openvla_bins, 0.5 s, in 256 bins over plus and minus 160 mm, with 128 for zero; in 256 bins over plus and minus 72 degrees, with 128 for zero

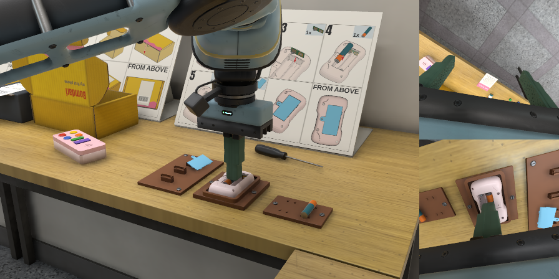R 40 52 750, 1 94 35, -86 -17 48, 0. L -508 -165 682, 1 94 34, -100 -2 10, 110. Camera 1145, -1 -94 -34

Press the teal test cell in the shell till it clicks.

128 130 129 128 128 128 0 128 128 128 128 128 128 255
